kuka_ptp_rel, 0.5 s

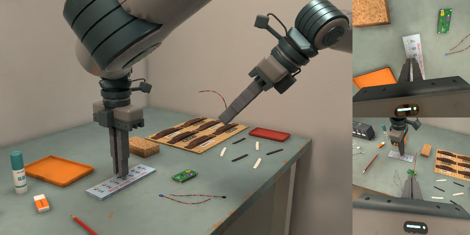R joints 47 -8 -91 98 14 -77 59, 447 312 974, 45 48 -75, 70 -71 -3, 2. L joints 28 51 -38 73 58 -77 -47, 560 539 828, 1 0 -100, -82 -57 0, 8. Torso joints 903. Camera -168 605 1167, 92 -27 -28, -28 -96 -1

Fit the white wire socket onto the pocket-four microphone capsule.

R: GRIP(0.0)
L: PTP_REL {A1 -10.51, A2 2.07, A3 9.73, A4 7.02, A5 10.26, A6 14.80, A7 0.88}
L: GRIP(5.4)
